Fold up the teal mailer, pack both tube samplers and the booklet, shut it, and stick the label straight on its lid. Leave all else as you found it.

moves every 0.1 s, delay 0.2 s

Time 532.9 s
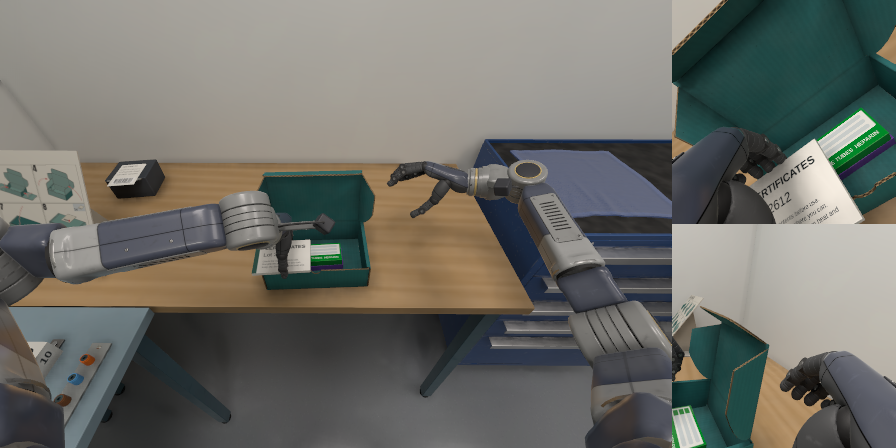C545 R537602377427568494444445562073t515503625i521591625m504591626r488591622l473589609e598596289 L475617346500600500506500400080t515501625i521405626m504405625r488404622l473409608e398563297

L531504534500500499500
L519501520
L506499505
R499499498500500500500
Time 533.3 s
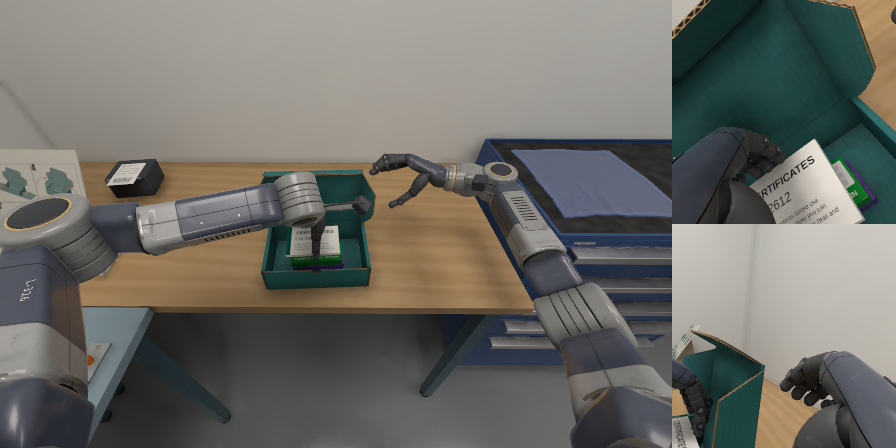C545 R528600382419558492450438560073t515503625i521591625m504591626r488591622l473589609e589596296 L490619360500600499505499400080t515501625i521405626m504405625r488404622l473409608e415565308

hold
Lt500485501i499508501m501507501r500501500
hold
hold
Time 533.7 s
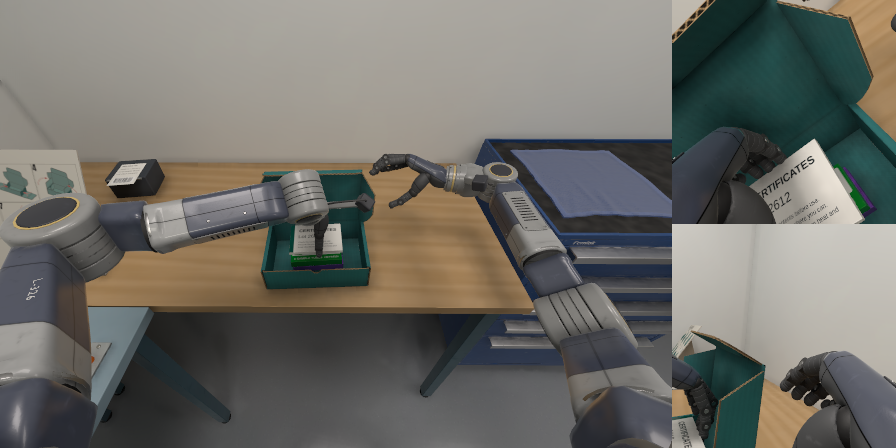C545 R528600382419558492450438560073t515503625i521591625m504591626r488591622l473589609e589596296 L490619360500600500505500400080t515501625i521405626m504405625r488404622l473409608e416565308

R500498498
R500498498 L499499498
R500498498
hold
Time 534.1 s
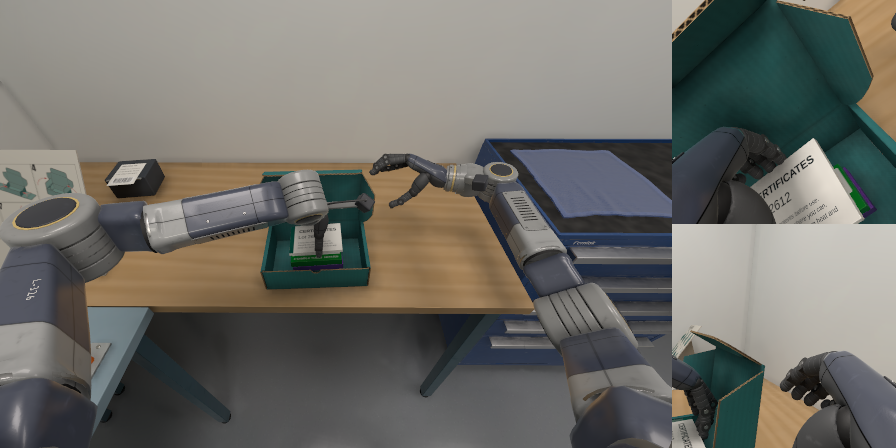C545 R528600382419558492450438560073t515503625i521591625m504591626r488591622l473589609e589596296 L490619360500600500505500400080t515501625i520405626m504405626r488405622l473409608e415565308

hold
hold
L499521501e502509500
L500540504e504518500
L500534503e504516500
